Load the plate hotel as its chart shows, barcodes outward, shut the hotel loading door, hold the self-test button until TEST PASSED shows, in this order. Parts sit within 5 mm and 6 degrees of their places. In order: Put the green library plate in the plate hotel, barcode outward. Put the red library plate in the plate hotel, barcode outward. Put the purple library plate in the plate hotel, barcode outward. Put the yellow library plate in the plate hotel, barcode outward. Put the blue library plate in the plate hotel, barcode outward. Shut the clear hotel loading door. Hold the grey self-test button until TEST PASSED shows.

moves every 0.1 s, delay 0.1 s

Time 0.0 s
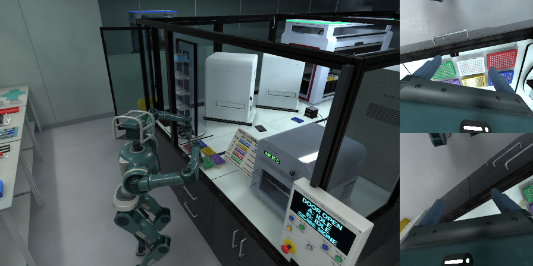C529 R492769600501600500491500600110e482719526 L473769701499600500491500600110e400708717

hold
R500498500 L500498500
R500492500e500492500 L500492500e500492500
R500485500e500484500 L500485500e500484500
R500479500e500479500 L500479500e500479500
R500474500e500477500 L500474500e500478500
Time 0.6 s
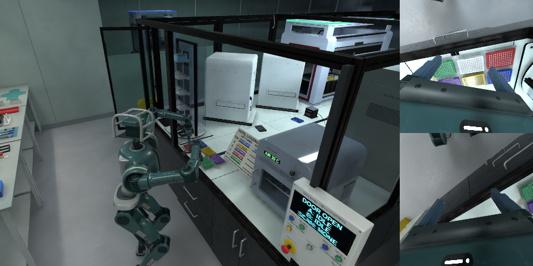C529 R492764600501600500491500600110e481715526 L473764701500600500491500600110e400704717

R500472500e500476500 L500472500e500476499
R500476500e500477500 L500476500e500477499
R500480500e500479500 L500480500e500479500
R500481500e500479500 L500481500e500480500
R500481500e500481500 L500481500e500480500
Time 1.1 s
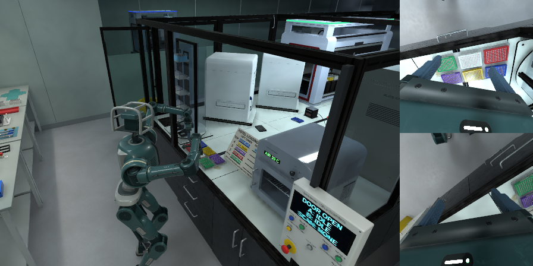C529 R492751600501600500491500600110e481703526 L473751701500600500491499600110e400692717

R500480500e500481500 L500480500e500480500
R500480500e500480500 L500480500e500480500
R500481500e500480500 L500481500e500480500
R500483500e500481500 L500483500e500481501
R500487500e501484500 L500487500e501483501
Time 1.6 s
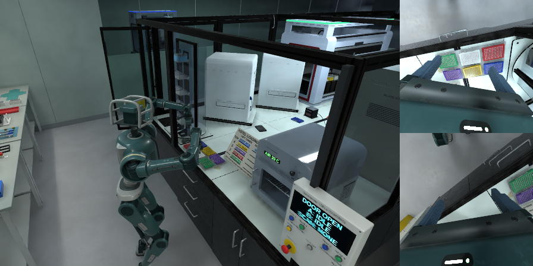C529 R492740600501600500491500600110e481692526 L473740702500600500491500600110e400681717

Re501492501
hold
L500500500
hold
hold
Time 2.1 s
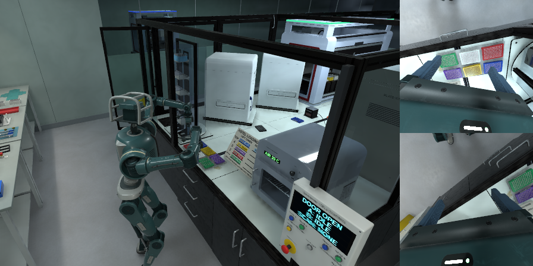C529 R492738600501600500491500600110e482688526 L473738701499600500491500600110e400677717

R498503489500501500484 L495506492503500498460
R496509476500502500500 L490514483507501496460
R494516461500503500500 L485525475509500492460
R492521451500505501500 L484535470508497488460
R489523449500506502500 L489541468501493485460
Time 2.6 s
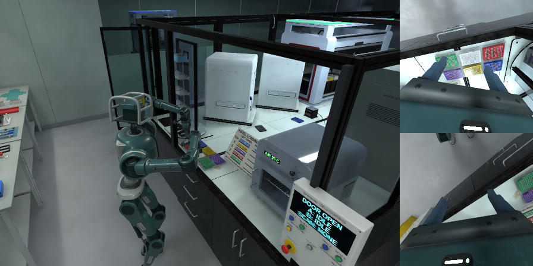C529 R490743588501600500495500600094e481690516 L469746694508599511490490599082e397680719

R487524451500508502500 L496543468493490484460e488535507
R485525452501510502500e479512451 L501543463484487483465e489520503
R484524451502512503500e474511450 L503540457478485483500e493507501
R483523450502515503500 L505534451473485484500
R483522450502518503500 L507528449470487485500
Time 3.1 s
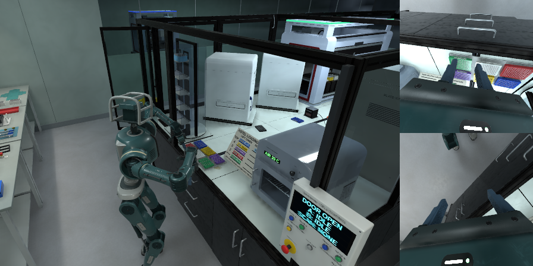C529 R482756561497600503513497599094e471698489 L467769674537593494468519593037e391694722

R481522450503522503500 L511521447468488486500
R481522451503525503500 L513514447467490487500
R481522451501528502500 L514507446466493487500
R481522450500530501500 L514501445466496487500
R481522449499531501500 L513495445466499487500
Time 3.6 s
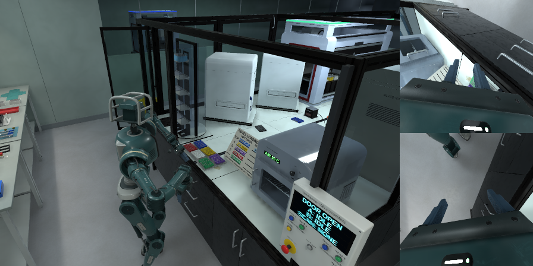C529 R472768534496599509556494583094e445705464 L474777645562564454466575557034e392713722

R480521449497531501500 L511491447466503486500
R479520449495531500500 L508490450469508485500
R479519451494530500500 L503490455473511485500
R481515458494526500500 L500492465479512487500
R485511469494519500500 L497496478486510490500
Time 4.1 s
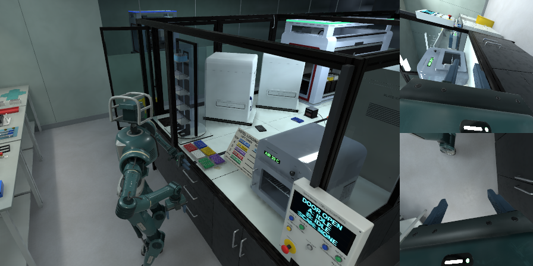C529 R461779507500600504592498540094e413705453 L478772617563511423493599509034e391744711

R492506484496510500500 L498499490494506495500
R497502494 L499500497498502498500
hold
hold
hold
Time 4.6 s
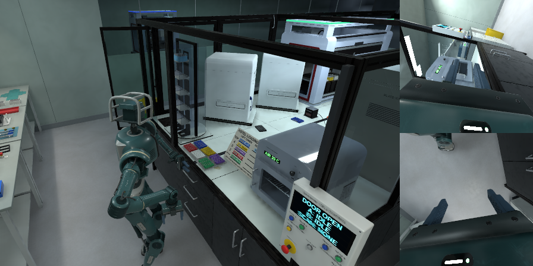C529 R458781501500600500596500528094e405704453 L477771613558500418500600500034e395748709

hold
L501500501
L502500501
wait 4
B501502503
B501505507
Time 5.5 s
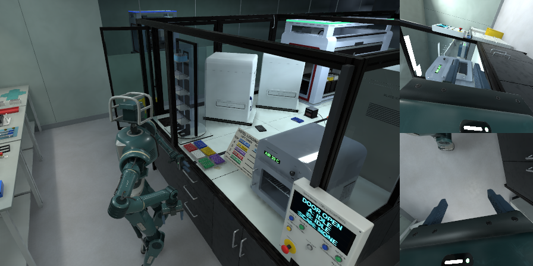C529 R458781501500600500596500528094e405704453 L477771614558500418500600500034e396748709

B502509510
B502512513
B503515517
B504517521
B504519524
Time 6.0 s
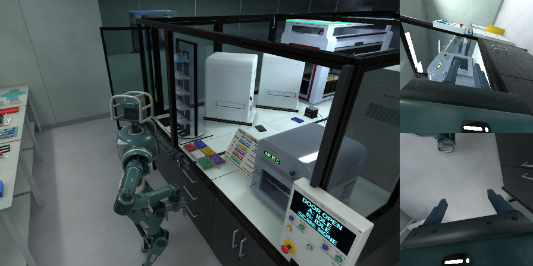C529 R462781509500600500595500532094e411704459 L477771622561500421500600500034e391748714

B505522526
B505525529
B506527532
B506529535
B506532538
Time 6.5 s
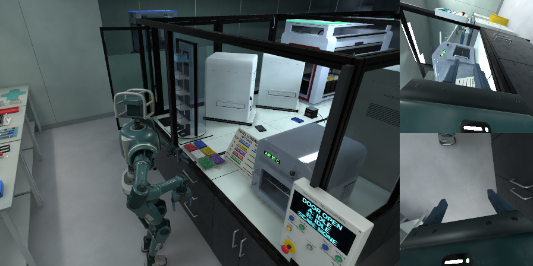C529 R471781530500600500591500541094e425704475 L474771644569500428500600500034e379748726

B506534540
B507535541
B507536543
B507537545
B507539546
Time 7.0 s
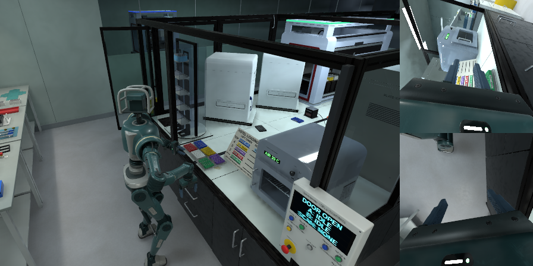C529 R480781561500600500584500554094e443704500 L465771674579500439500600500034e360748742

B507540547
B507540547
B508540548
B508540548
B508541549
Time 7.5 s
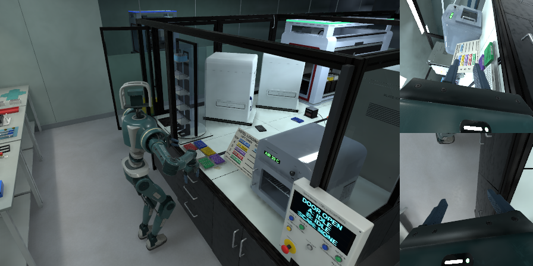C529 R484781599500600500573500568094e458704532 L450771708589500454500600500034e334748756

B507541548
B507540547
B507539546
B508537545
B507536543
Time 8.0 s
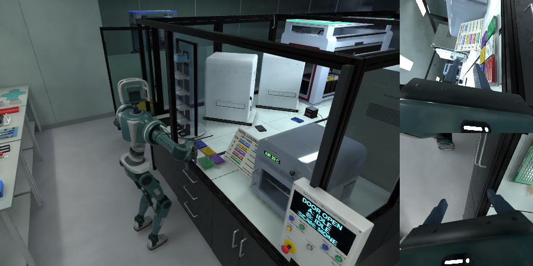C529 R481781638500600500560500580094e467704568 L428771739595500470500600500034e305748766

B507535542
B506534540
B506532538
B506530535
B506527533
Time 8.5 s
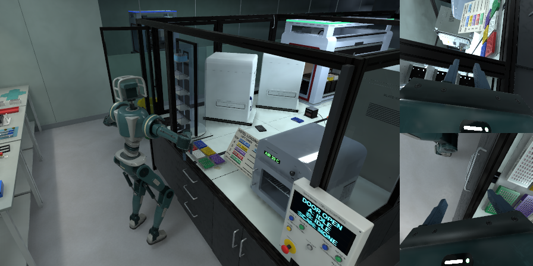C529 R473781671500600500547500589094e470704599 L405771763599500485500600500034e280748770

B505525530
B505523527
R500500500 B504520524
B504517521
B503515518
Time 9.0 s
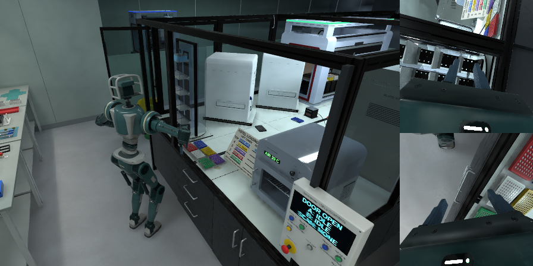C529 R464781693500600500537500593094e470704621 L387771777600500496500600500034e261748770

B503512515
B502509511
B501506507
B501503503
hold
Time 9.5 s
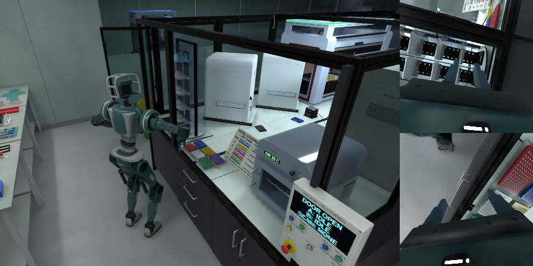C529 R460781703500600500532500595094e469704632 L378771783600500501500600500034e253748770

hold
hold
hold
hold
R502501500500501500500
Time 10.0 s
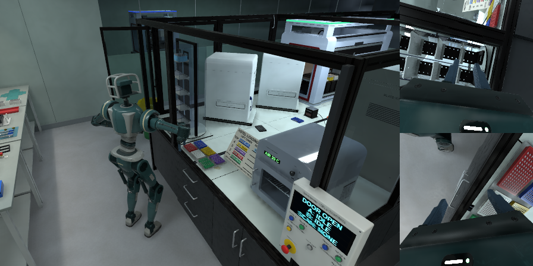C529 R459781703500600500532500595094e469704632 L378771783600500501500600500034e253748770

R510503498500505500500
R521505495500510500500
R535508491500515500500
R546510487500520500500
R550510486500522500500
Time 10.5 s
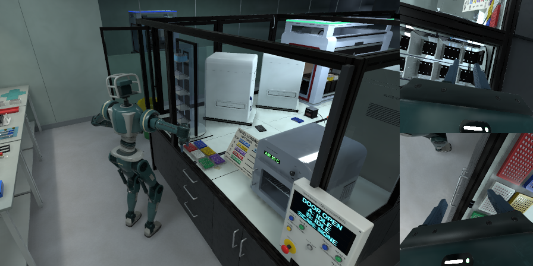C529 R468783701500600500544500590094e467703630 L378771783600500501500600500034e253748770

R551510486500523500500
R551510487500523500500
R550510488500522499500
R548514489500520499500
R542518491500516499500
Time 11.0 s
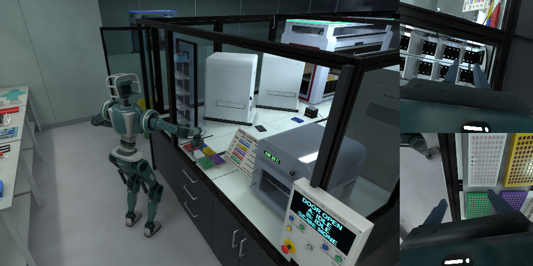C529 R495789693500600500577500564094e468703631 L378771783600500501500600500034e253748770

R527519495500509500500
R513518499
R505513501
R502506501
hold
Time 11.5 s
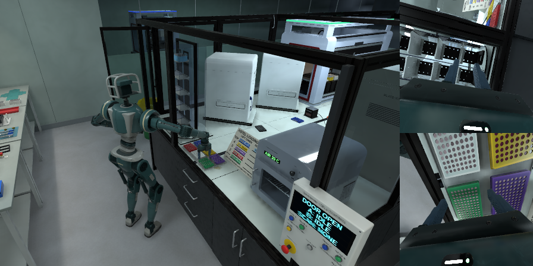C529 R508798691499600500586500551094e472705638 L378771783600500501500600500034e253748770

hold
hold
R500504496500501499500
R500508492
R500509490500502500500
R500508491
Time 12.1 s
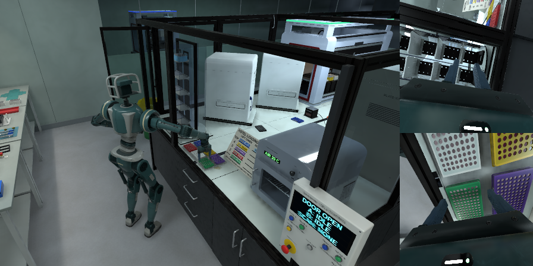C529 R508800689500600500586499550094e472705637 L378771783600500501500600500034e253748770

R500508495
R500509498
R500510500
R500510500
R500508500
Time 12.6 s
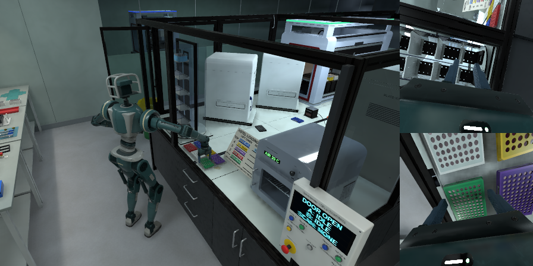C529 R508805687500600500587500549094e473705638 L378771783600500501500600500034e253748770

R500505500
hold
hold
R501500500500500500479
hold
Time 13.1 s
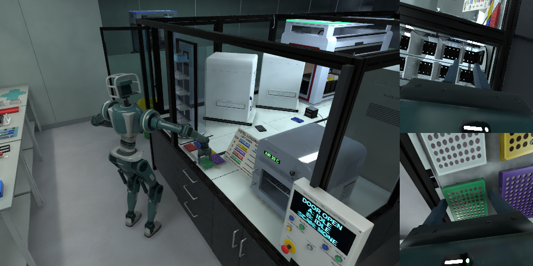C529 R508807687500600500587500549093e473706639 L378771783600500501500600500034e253748770

hold
hold
hold
hold
R500493501 L502504492500502500500
R499485501 L504508483500503500500
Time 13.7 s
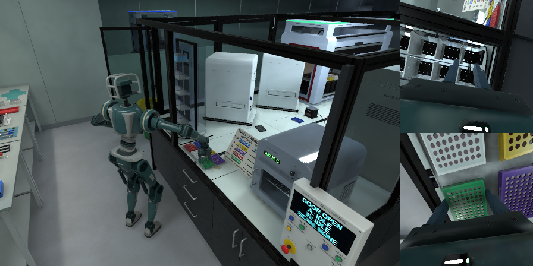C529 R509807687500600500587500549083e473706640 L378771782600500501500600500034e253748770

R495477502500501500500 L507512474500505500500
R488475505500503500500e492497487 L508516466500507500500
R473483512500506500500e493500489 L509518464500507500500e504508500
R458493519500509500500 L509519463500507500500e511513495
R450499522500510500500 L509519463500507500500
